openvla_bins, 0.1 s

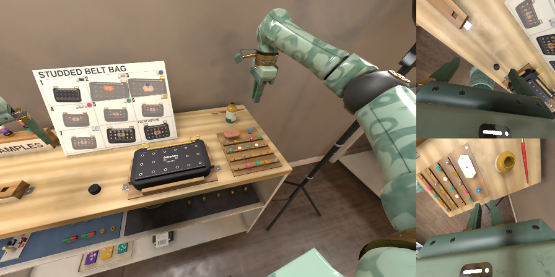R 181 -156 561, -1 72 70, -5 -70 72, 20. L -455 29 345, 0 72 69, 74 -47 48, 110. Base. Camera 1281, 0 -72 -70

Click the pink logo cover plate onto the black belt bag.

128 128 128 128 128 128 46 128 128 128 128 128 128 255 123 142 121
